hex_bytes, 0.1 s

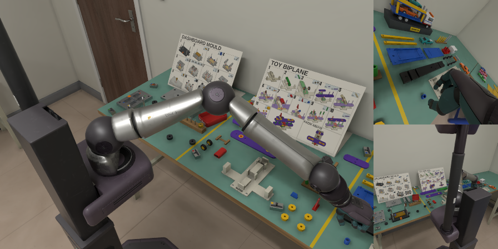R 425 841 522, 1 100 0, 98 -1 -21, 15, tips 15 25 124, 15 68 126, 7 44 74, -10 40 66, -22 39 60. Base. Camera 941, -5 63 78, 100 8 0

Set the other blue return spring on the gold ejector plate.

80780381E800800800D5D800800800800800800800800800800800800800800800800800800
